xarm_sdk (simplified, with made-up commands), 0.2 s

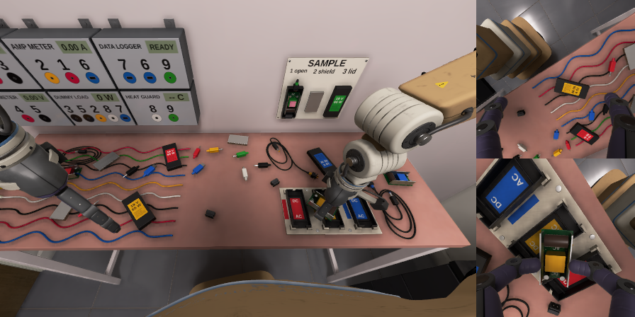R 272 -284 51, 9 -4 -100, -64 76 -9, 32, tips 0 -26 130, 0 23 131. L 287 231 208, 0 0 -100, 64 76 0, 126, tips 0 75 146, 0 -74 147. Base. Head -10 51. Camera 91 -14 530, 62 -11 -78, -18 -98 0
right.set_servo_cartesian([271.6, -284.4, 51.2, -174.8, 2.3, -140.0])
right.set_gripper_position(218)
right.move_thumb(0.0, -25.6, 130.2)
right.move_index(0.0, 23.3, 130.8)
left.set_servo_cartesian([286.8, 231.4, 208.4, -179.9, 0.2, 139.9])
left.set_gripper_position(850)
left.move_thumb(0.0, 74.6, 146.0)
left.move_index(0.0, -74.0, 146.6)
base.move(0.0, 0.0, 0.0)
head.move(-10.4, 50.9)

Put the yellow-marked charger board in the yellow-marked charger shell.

right.set_servo_cartesian([272.1, -287.8, 49.9, -174.9, 1.6, -146.5])
right.set_gripper_position(118)
right.move_thumb(0.0, -19.0, 126.7)
right.move_index(0.0, 14.4, 127.5)
left.set_servo_cartesian([287.0, 231.6, 208.6, -179.9, 0.2, 139.9])
base.move(0.1, 0.0, 0.0)
